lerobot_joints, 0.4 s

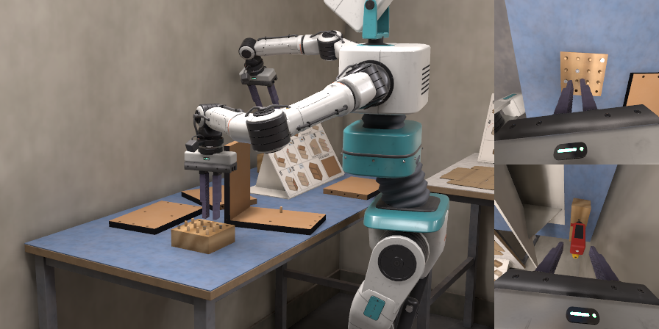R joints 107 39 -123 44 86 -93 104, 561 -567 247, -12 -49 -86, 97 -24 0, 66. L joints 62 59 -70 107 75 -90 -45, 432 296 82, 0 0 -100, 100 -2 0, 18. Torso joints 379. Base. Camera -289 1996 605, 34 -92 -21, -94 -34 0
{"right_j1.pos": 107.1, "right_j2.pos": 38.9, "right_j3.pos": -122.6, "right_j4.pos": 43.7, "right_j5.pos": 85.6, "right_j6.pos": -92.9, "right_j7.pos": 104.4, "right_grip.pos": 51, "left_j1.pos": 61.9, "left_j2.pos": 58.8, "left_j3.pos": -70.0, "left_j4.pos": 107.1, "left_j5.pos": 75.1, "left_j6.pos": -90.0, "left_j7.pos": -45.4, "left_grip.pos": 14, "t1.pos": 378.9, "forward.pos": 0.0, "left.pos": 0.0, "turn_left.pos": 0.0}

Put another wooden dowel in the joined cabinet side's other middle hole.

{"right_j1.pos": 107.1, "right_j2.pos": 38.9, "right_j3.pos": -122.6, "right_j4.pos": 43.7, "right_j5.pos": 85.6, "right_j6.pos": -92.9, "right_j7.pos": 104.4, "right_grip.pos": 51, "left_j1.pos": 59.9, "left_j2.pos": 58.2, "left_j3.pos": -70.9, "left_j4.pos": 106.0, "left_j5.pos": 73.3, "left_j6.pos": -87.7, "left_j7.pos": -45.6, "left_grip.pos": 0, "t1.pos": 378.9, "forward.pos": -0.1, "left.pos": 0.0, "turn_left.pos": 0.0}
